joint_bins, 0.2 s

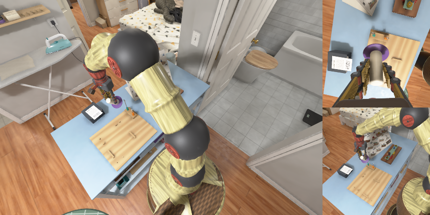R joints -1 12 28 87 -1 52 71, 616 11 285, 1 -1 -100, -94 -35 0, 33. Torso joints 347. Base. Camera 30 145 966, 41 -39 -83, -68 -73 0

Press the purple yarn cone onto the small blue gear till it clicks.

143 126 129 131 129 125 67 38 128 128 128 128
